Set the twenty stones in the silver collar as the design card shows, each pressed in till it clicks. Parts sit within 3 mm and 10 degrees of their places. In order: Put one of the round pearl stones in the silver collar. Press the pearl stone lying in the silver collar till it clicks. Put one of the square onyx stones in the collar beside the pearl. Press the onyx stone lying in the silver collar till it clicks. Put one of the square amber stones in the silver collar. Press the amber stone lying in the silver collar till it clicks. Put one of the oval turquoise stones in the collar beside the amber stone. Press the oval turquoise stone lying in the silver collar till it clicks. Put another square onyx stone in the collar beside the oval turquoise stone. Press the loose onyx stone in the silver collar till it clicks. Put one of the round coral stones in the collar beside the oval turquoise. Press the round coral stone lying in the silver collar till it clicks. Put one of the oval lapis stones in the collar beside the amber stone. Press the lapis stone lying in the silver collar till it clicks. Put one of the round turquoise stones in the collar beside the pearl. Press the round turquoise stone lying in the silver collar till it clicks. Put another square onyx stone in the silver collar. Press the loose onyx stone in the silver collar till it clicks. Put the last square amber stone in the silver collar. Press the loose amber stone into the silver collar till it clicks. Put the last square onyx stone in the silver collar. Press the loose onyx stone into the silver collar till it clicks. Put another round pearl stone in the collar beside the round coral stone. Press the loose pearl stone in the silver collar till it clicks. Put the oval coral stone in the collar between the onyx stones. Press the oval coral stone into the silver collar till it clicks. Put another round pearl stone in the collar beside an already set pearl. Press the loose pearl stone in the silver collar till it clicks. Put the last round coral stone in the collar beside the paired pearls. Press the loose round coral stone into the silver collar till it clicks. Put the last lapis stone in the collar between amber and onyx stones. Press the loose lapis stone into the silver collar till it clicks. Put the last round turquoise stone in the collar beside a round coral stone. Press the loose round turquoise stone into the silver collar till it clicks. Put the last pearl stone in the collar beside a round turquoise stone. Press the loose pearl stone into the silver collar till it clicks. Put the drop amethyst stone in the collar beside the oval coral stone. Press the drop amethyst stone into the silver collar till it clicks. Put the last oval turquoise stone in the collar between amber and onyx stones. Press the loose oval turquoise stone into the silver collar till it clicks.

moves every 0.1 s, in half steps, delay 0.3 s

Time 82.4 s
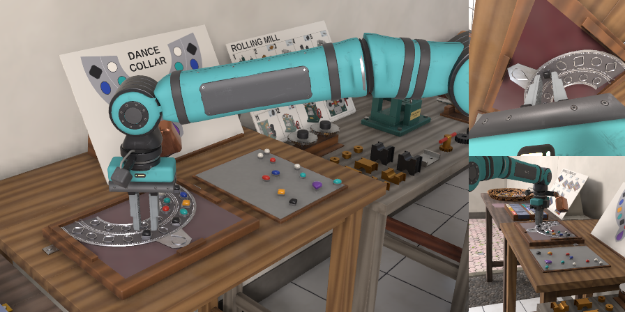C526 R459652480500600500400500501018

R502498501
R502508501
R502518501
R502524501
R502522501
R502520501
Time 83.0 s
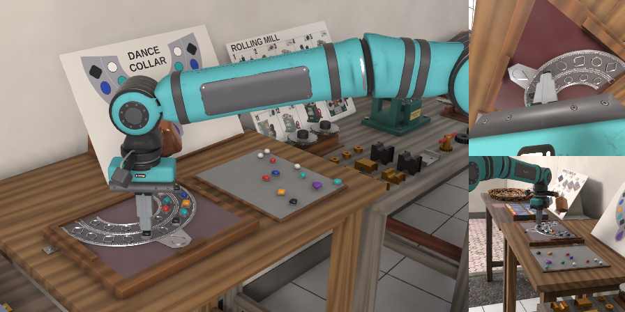C526 R459652480500600500400500501000

hold
hold
R502496501
R505474503500500500526
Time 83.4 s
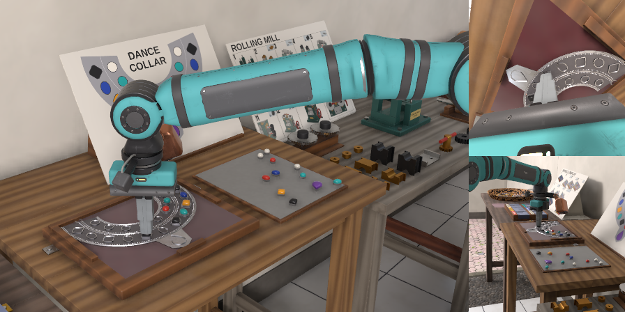C526 R459654480499600500400499501000

R523460516500502500500
R552450534500504500500
R585456560500506500500
R610466578500508500500
R625476592500508500500
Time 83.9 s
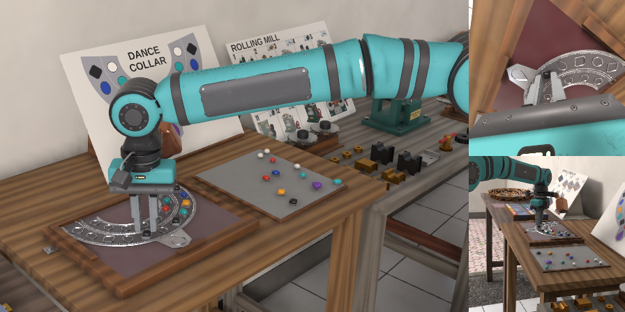C526 R460652481500600500400500502026

R633484594500508500500
R634494597500508500500
R634500597500508500500
R634506597503508499500
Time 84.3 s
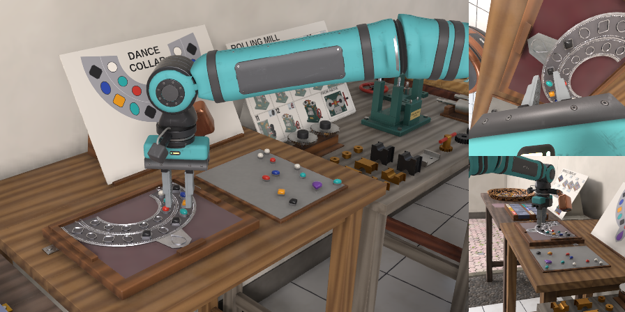C526 R476646492500600500400500506026

R632512596503508499500
R629522592503508499500
R619530586500508500500
R597536569501506498500
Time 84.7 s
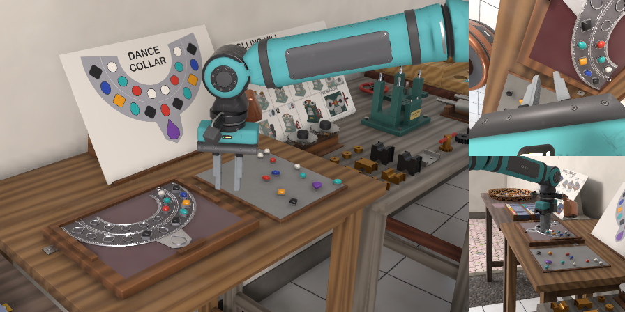C526 R498646509499600499401500511026

R570536551501506498500
R540526530
hold
hold
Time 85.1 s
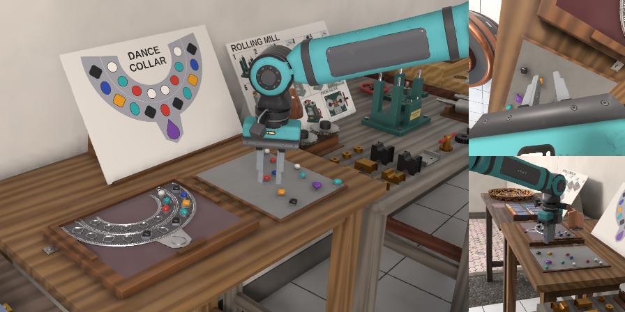C526 R519651523499600499401499515026

hold
hold
hold
hold
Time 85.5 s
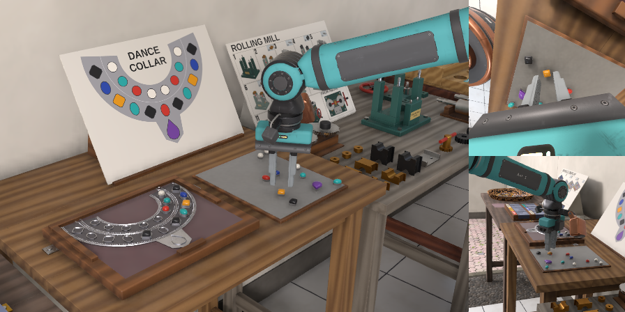C526 R523654527500600500401500517026

R501498498
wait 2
R501514498
R501528498
R501530498
R503522499
hold
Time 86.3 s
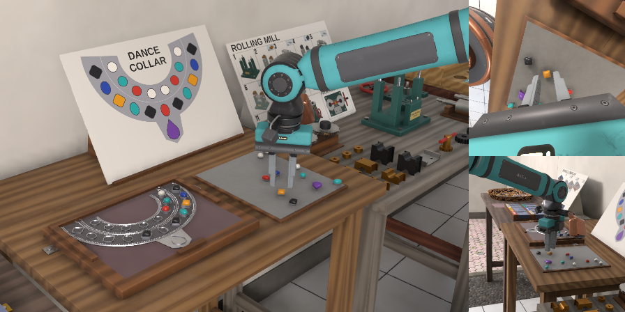C526 R523655527500600500401500517026

R502502501
hold
R500498500500500500474
hold
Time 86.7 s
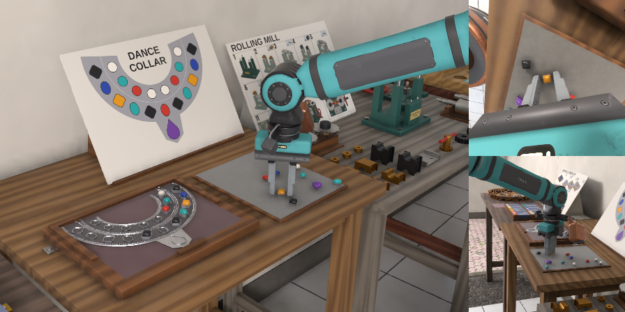C526 R523659527500600500401500517026

hold
hold
R503494499
R503478499
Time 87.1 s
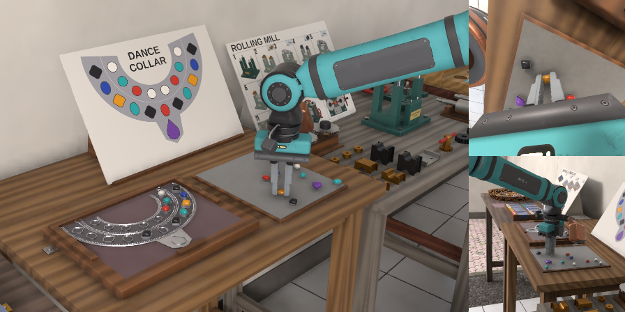C526 R523659527500600500401500517014

R503462499
R503464499
hold
hold
R500498500
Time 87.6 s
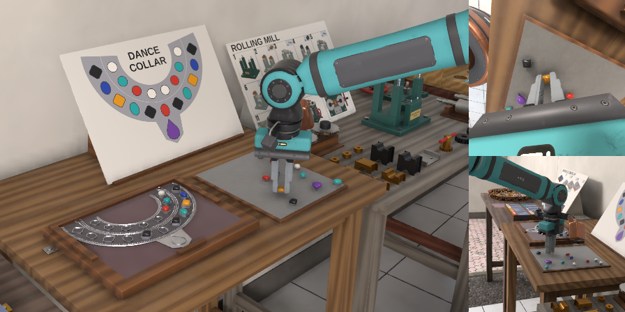C526 R523657527500600500401500517014

hold
hold
R484482488500498500500
R461468476500496500500
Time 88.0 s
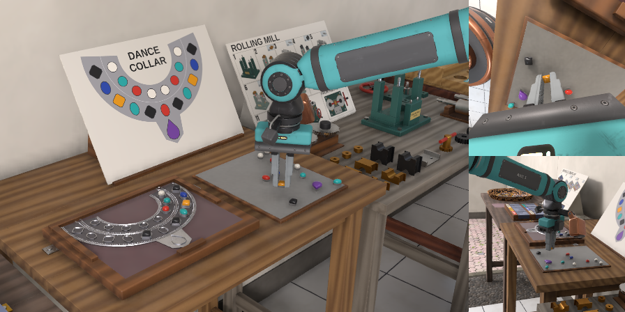C526 R523654527500600500401500517014

R429460455
R406460442500494500500
R390466430499494502500
R383472427499494502500
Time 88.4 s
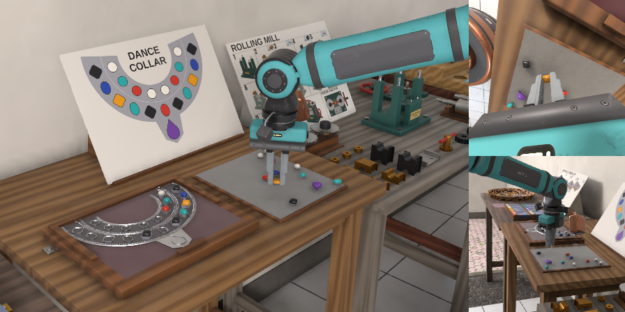C526 R519651525500600500401500515014

R381478423499494502500
R380484425499494502500
R380488425499494502500
R380492425499494502500
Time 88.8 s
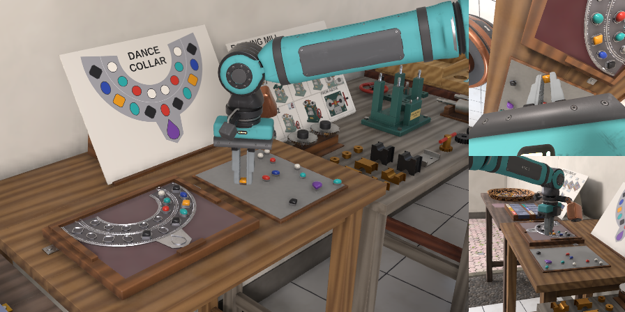C526 R503647515500600500401500513014

R380496425499494502500
R380500425499494502500
R380504425499494502500
R381508426499494502500
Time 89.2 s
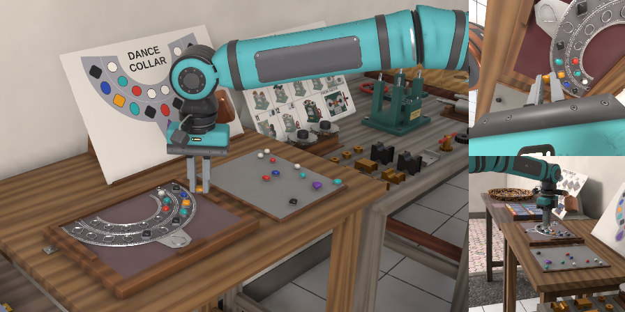C526 R480644500500600501400500508014

R388512429499494502500
R399516438497494501500
R419520449
R439522461500496500500
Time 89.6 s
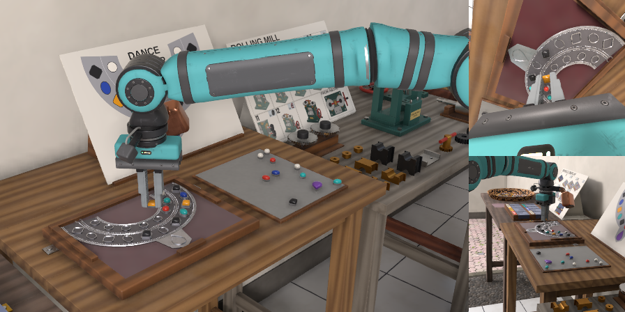C526 R459646487500600501400500505014

R460526473
R477528484
R490526494499500502500
R498522499
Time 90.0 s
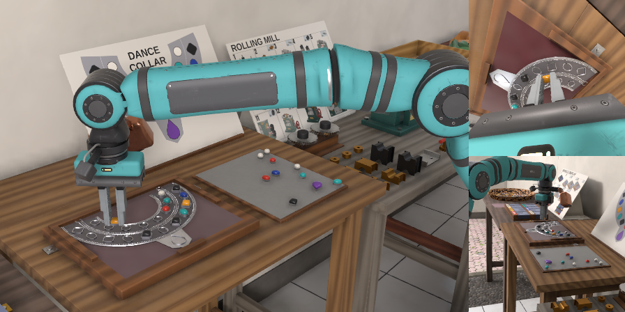C526 R445649478500600500400500502014

R502516501
R502510501
R502506501
hold
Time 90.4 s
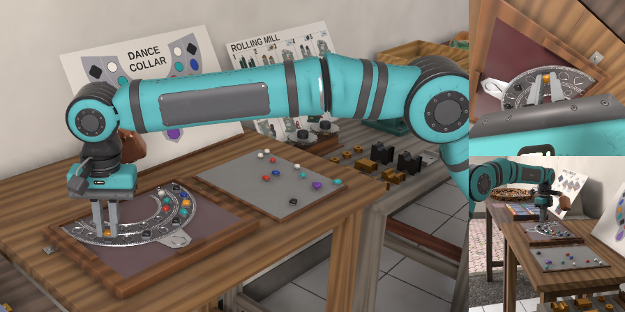C526 R442654477500600500400500502014

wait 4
R503498502
hold
hold
R503498502500500500510
R503498502500500500506
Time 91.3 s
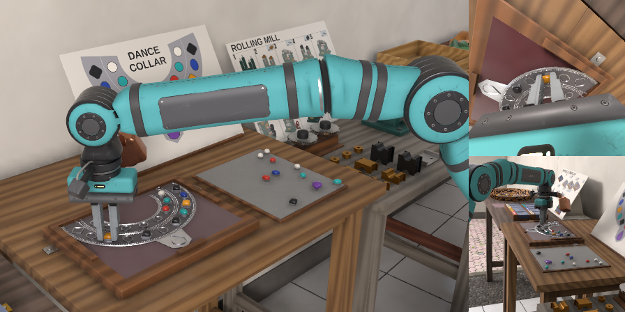C526 R442656477500600500400500502014

hold
hold
R502488501
R502474501
R503468499
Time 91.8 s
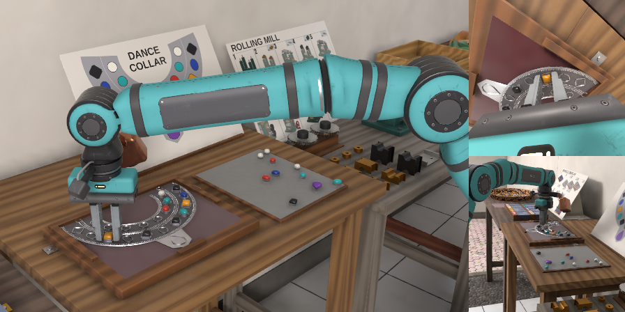C526 R442656477500600500400500502020

hold
R503486499
hold
hold
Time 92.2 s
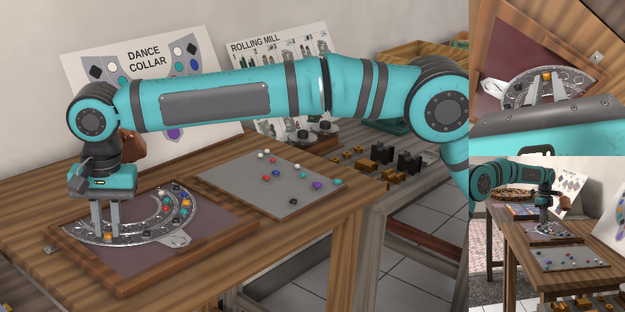C526 R442653477500600500400500502020

R503496502500500500480
hold
hold
hold
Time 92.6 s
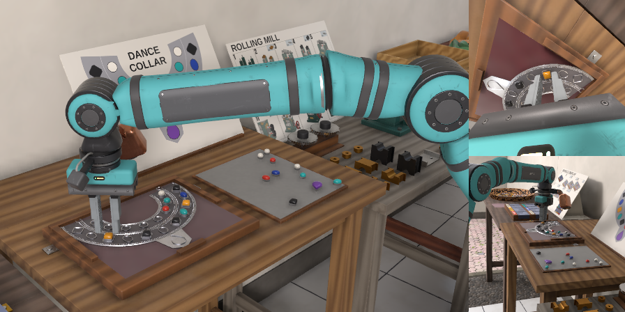C526 R442652477500600500400500502019

R502500501
R502508501
R502518501
R502522501
R502522501
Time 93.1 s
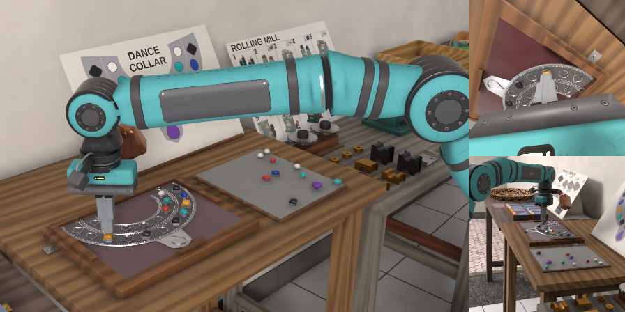C526 R443652477500600500400500502000

R502520501
hold
hold
R502498501
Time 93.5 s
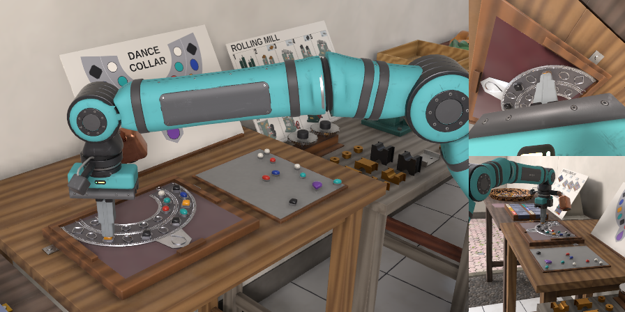C526 R443654477499600500400499502000

R505476503501500498526
R524464511500504500500
R550454522500506500500
R585458537499510502500
R610466549500514500500
R626476558500516500500
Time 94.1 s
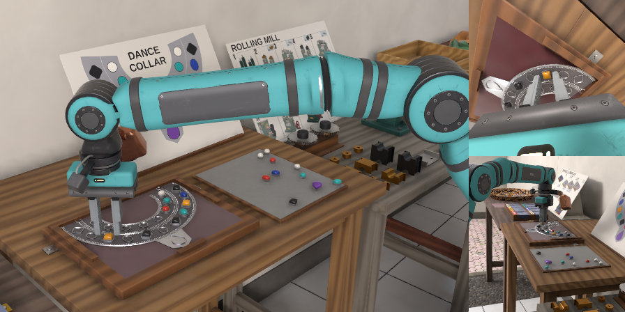C526 R443652478500600500400500502026

R632482559500516500500
R634488560500516500500
R634492560500516500500
R633494562501516498500
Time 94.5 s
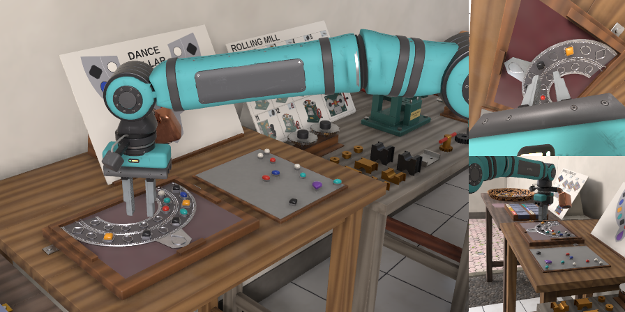C526 R459646485500600500400500510026

R633498562501516498500
R634502560501516498500
R634506560500516500500
R634510560500516500500
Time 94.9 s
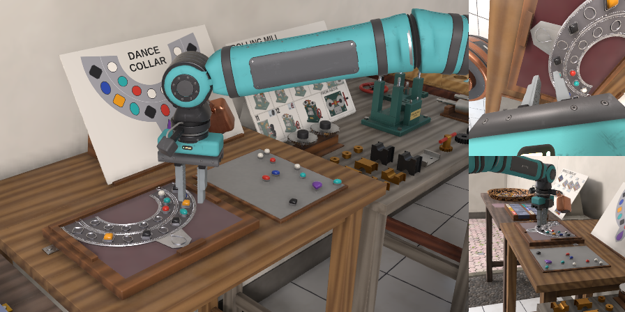C526 R482645495499600500402499519026

R631514561501516498500
R626522558501516498500
R617528553501514498500
R595532543501512498500
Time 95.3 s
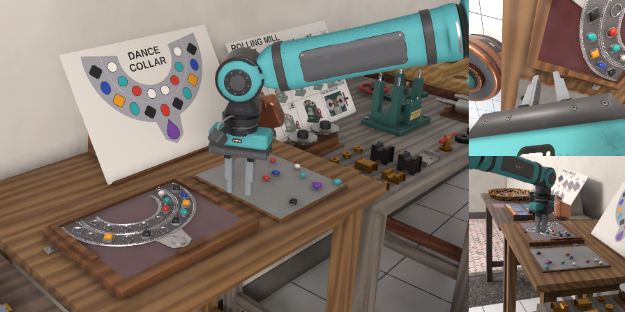C526 R504647506499600499404499529026

R572530532501510498500
R540522518
hold
hold
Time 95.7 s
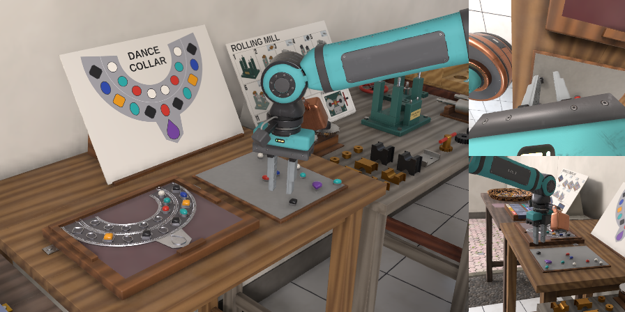C526 R524651515500600499407500537026

R504498500
hold
hold
hold
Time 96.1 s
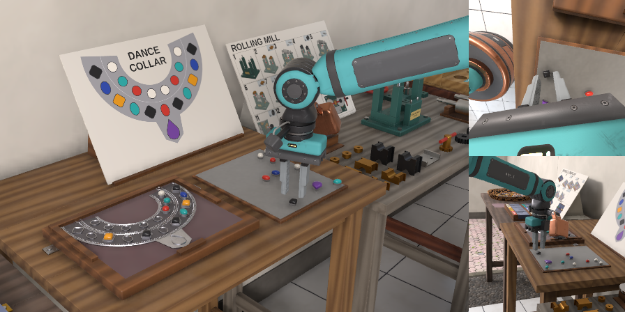C526 R529654517500600500408500539026

hold
R501498498
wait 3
R500512500
R500524500
R502528501
R503520499
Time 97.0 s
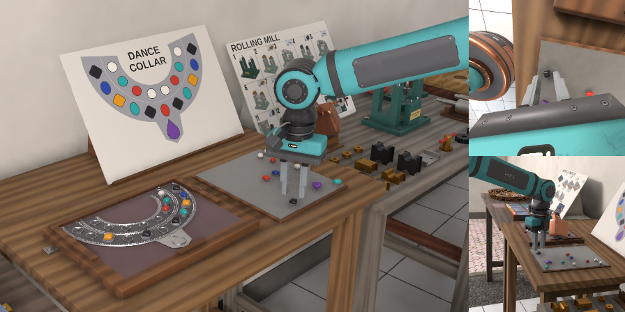C526 R529655517500600500408500539026

R503510499
hold
hold
R502498501500500500474
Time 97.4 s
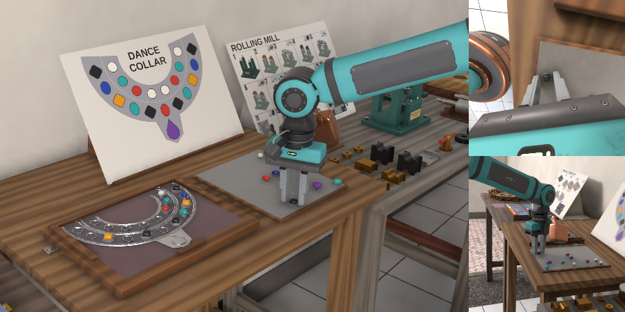C526 R529659517500600500408500539026

hold
hold
hold
R501494498
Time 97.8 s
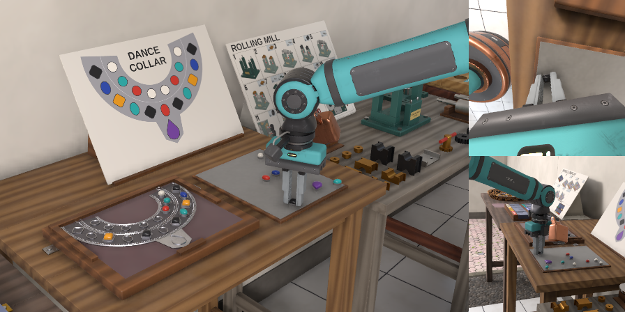C526 R529659517500600500408500539014

R501478498
R501462498
R502464501
hold
hold
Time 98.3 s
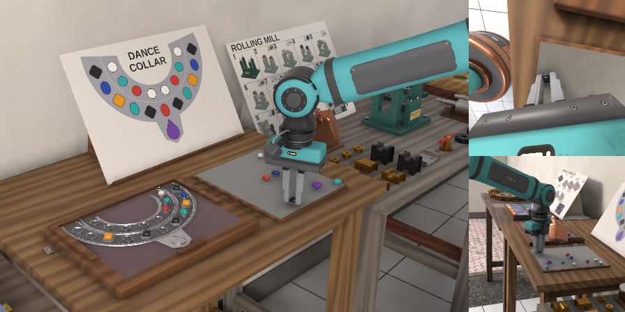C526 R529658517500600500408501539014

hold
R477482492502498501500
R450468483502494501500
R409460469500490500500
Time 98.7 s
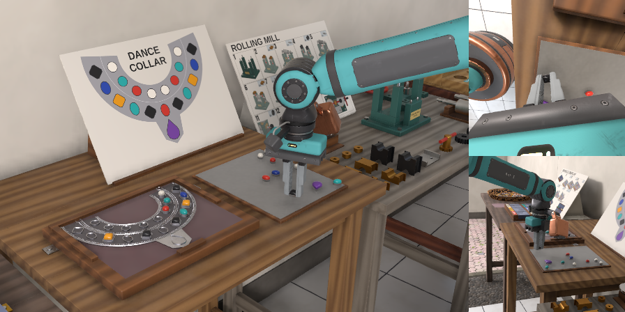C526 R529654517500600500408500539014

R380462460500486500500
R358466454499484502500
R351472450499482502500
R350480449499484502500
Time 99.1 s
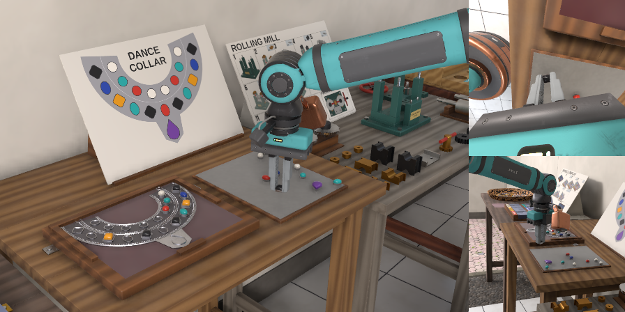C526 R519650514500600501407500536014

R349484451499484502500
R347490450499484502500
R347492450499484502500
R347496450499484502500
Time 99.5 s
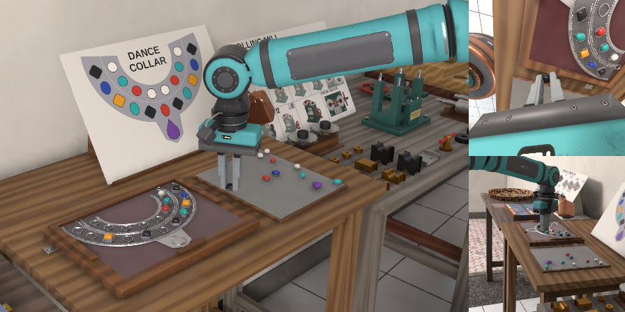C526 R493645506501600501404500526014

R349500451499484502500
R349504451499484502500
R350508452499484502500
R360512455499484502500
